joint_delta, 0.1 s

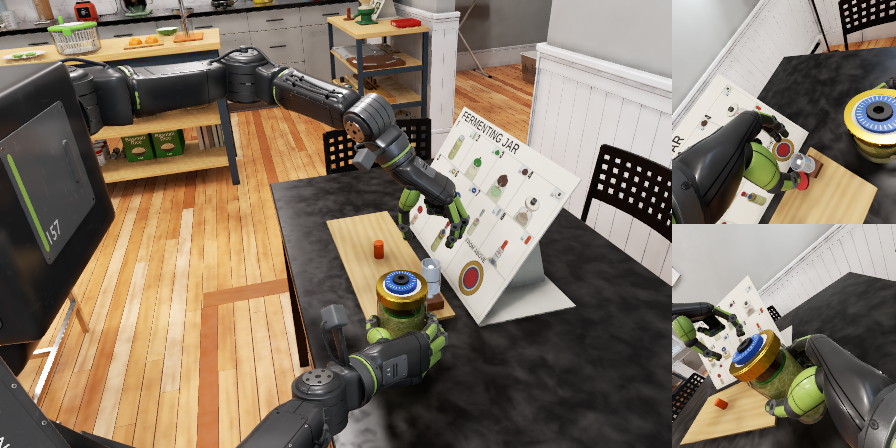R joints 41 34 -78 91 132 17 2, 519 19 90, 18 95 -27, 98 -19 0, 69, tips 15 5 125, 21 89 126, 4 90 126, -13 91 122, -28 87 109. L joints 85 38 -94 88 67 -50 34, 593 136 167, -1 0 -100, -91 41 1, 56, tips 15 -11 124, 23 -82 125, 6 -83 125, -10 -40 66, -22 -39 60. Torso joints 398. Base. Camera 390 -559 610, 6 87 -50, 99 -10 -7

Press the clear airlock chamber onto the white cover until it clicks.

R504502497504505502498485t499528497i499487500m500491499r500497500l500501500 L477500487471487535492499t500500500i499500500m500500500r500500500l501500500 T497 B500500500
